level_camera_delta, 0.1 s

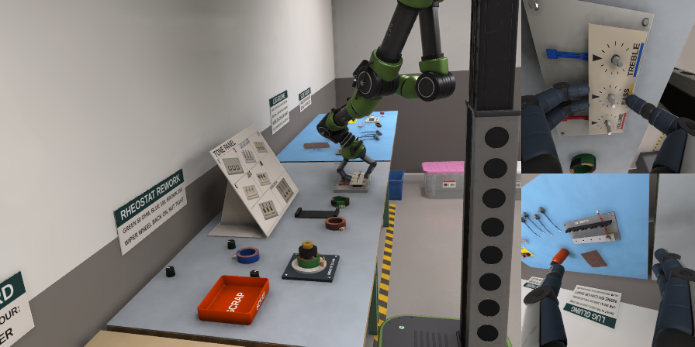R 399 343 2117, -18 87 46, -47 33 -82, 126, tips 0 -74 146, 12 72 146, -12 72 147. L 323 551 1725, 12 99 -4, 95 -13 -28, 45, tips 0 31 129, 12 -31 130, -12 -31 131. Base. Camera 572, -2 28 96, 100 9 0

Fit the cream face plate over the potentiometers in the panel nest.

R465517476498485497480t500511500i500488500m500489500 L501500500500500500501t500501500i500499500m500499500 B500500500
